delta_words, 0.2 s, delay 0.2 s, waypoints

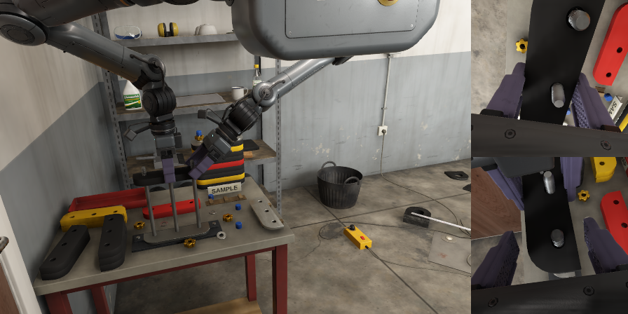R -142 354 856, -74 65 -19, -25 0 97, 76. L -208 362 840, 0 100 0, -25 0 97, 53. Base. Camera 573, -2 36 93, 100 5 0

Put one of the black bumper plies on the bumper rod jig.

R left 7 down 2 near 2 tipnear 1 cw 1 close 40 L right 0 tipaway 0 close 9 B500500500
